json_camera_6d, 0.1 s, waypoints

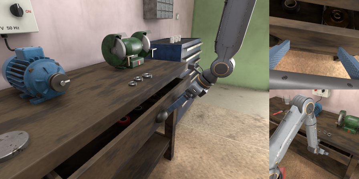R 208 70 752, -48 58 66, 58 -35 73, 128. Camera 409, -5 -92 -39
{"arm": {"position": [0.208, 0.070, 0.752], "rotation": [-0.658, -0.733, 0.173, 0.581, -0.349, 0.735], "gripper": 0.128}}

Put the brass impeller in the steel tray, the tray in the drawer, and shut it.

{"arm": {"position": [0.147, 0.064, 0.798], "rotation": [-0.593, -0.800, 0.096, 0.583, -0.344, 0.736], "gripper": 0.128}}
